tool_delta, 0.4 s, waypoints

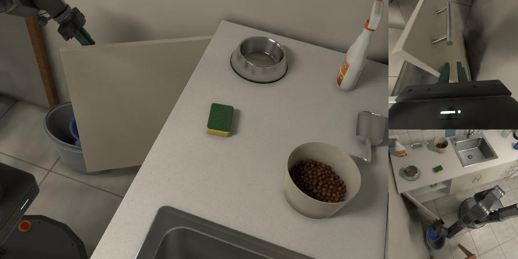R -299 945 1162, 55 84 -4, 8 0 100, 17. Camera 1804, 5 76 64, 100 -7 0

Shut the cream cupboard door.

R472412518503498504501
